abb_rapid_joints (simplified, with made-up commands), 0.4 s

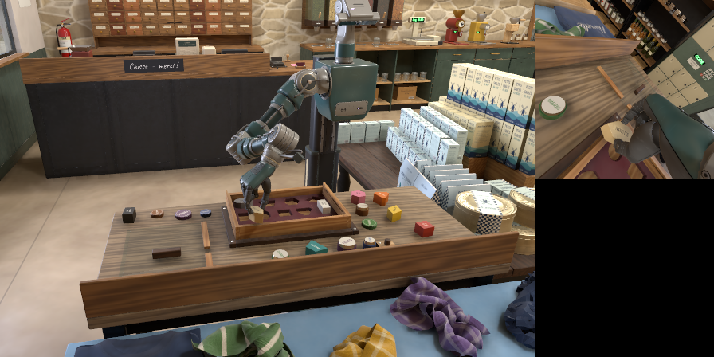R joints 19 50 -3 104 15 -107 72, 488 -470 112, 1 -1 -100, 30 -95 1, 14, tips 15 27 124, 17 67 125, 7 45 63, -10 43 56, -22 41 51. Torso joints 744. Base. Camera 1572 -755 699, -88 26 -40, 28 96 1
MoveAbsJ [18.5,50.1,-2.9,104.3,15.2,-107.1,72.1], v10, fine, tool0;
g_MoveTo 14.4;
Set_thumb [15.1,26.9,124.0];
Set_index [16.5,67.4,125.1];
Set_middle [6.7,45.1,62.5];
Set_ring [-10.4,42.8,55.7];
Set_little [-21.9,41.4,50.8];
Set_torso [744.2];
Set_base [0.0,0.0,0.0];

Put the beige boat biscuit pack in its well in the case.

MoveAbsJ [12.9,59.8,-8.4,115.8,26.1,-116.7,96.4], v200, fine, tool0;
g_MoveTo 0.1;
Set_thumb [19.1,50.9,116.0];
Set_index [19.1,43.4,116.8];
Set_middle [6.8,44.3,63.0];
Set_ring [-10.6,43.1,55.5];
Set_little [-21.4,41.3,50.7];
Set_base [-0.1,-0.2,0.0];
